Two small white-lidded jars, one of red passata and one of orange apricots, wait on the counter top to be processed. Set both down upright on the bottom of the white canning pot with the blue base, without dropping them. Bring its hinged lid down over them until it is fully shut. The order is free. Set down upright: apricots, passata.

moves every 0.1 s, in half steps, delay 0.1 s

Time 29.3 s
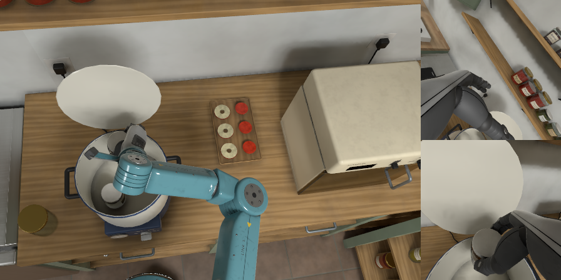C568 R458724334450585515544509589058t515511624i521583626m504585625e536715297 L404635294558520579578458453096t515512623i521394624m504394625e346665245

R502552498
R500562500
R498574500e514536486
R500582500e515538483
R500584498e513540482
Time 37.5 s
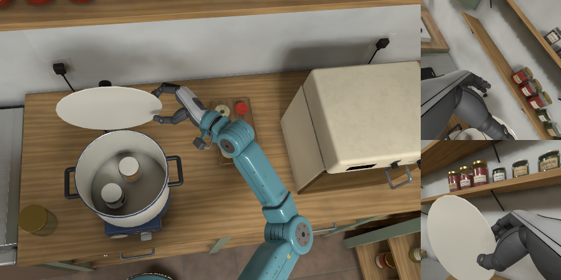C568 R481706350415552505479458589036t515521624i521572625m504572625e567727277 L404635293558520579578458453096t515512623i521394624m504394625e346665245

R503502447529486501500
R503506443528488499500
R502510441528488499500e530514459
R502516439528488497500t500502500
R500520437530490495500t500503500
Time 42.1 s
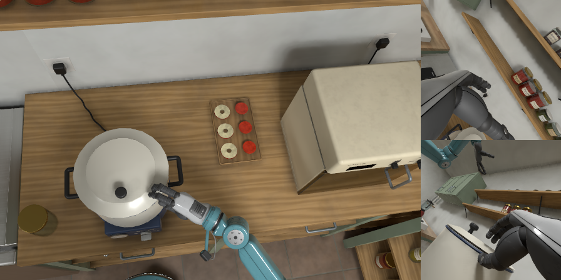C568 R483739303422553534457416532034t515523624i521572625m504572625e574753226 L404635293558520579578458453096t515512623i521394624m504394625e346665245

hold
R514498489t500497500i500503500m500503500
R531496477t500492500i500508500m500509500
R543496466t500487500i500514500m500514500
R551496463t500484500i500515500m500515500
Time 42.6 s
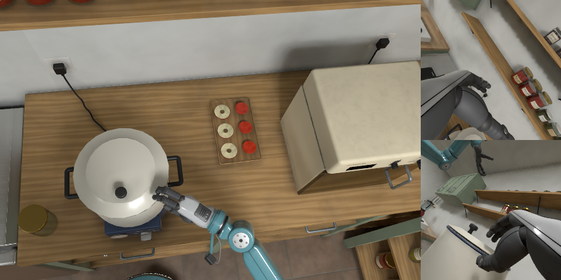C568 R488739300422553534457416532046t515517624i521577625m504578625e574752222 L404635294558520579578458453096t515512623i521394624m504394625e346665245

R558496458498498500500i500511500
R563496455e492488428
R562498457498498500500e491486435
R555498462498496500500
R544498470
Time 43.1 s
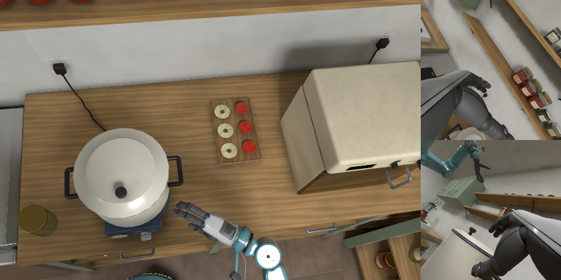C568 R505738288421553532457416532072t515503624i521591625m504590625e572750201 L404635293558520579578458453096t515512623i521394624m504394625e346665245

R533500478
R518500489
hold
hold
hold
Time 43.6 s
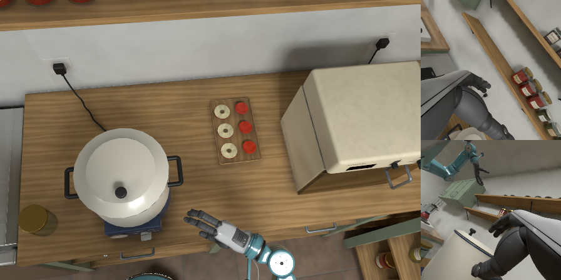C568 R509738285421553531456416532073t515503624i521591625m504590625e570749197 L404635293558520579578458453096t515512623i521394624m504394625e346665245

hold
hold
hold
hold
hold
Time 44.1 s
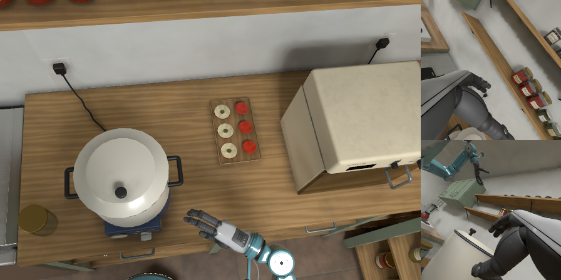C568 R509738285421553531456416532073t515503624i521591625m504590625e570749197 L404635293558520579578458453096t515512623i521394624m504394625e346665245

hold
hold
hold
hold
hold
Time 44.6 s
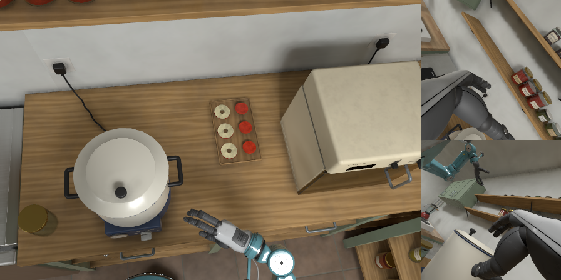C568 R509738285421553531456416532073t515503624i521591625m504590625e570749197 L404635293558520579578458453096t515512623i521394624m504394625e346665245

hold
hold
hold
hold
hold
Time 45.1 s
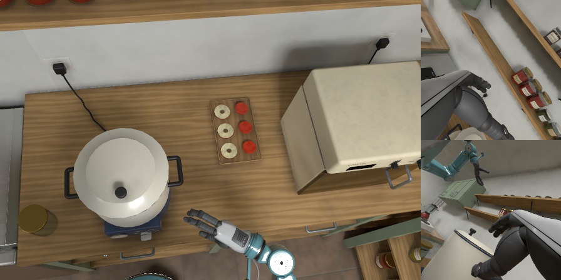C568 R509738285421553531456416532073t515503624i521591625m504590625e570749197 L404635293558520579578458453096t515512623i521394624m504394625e346665245

done
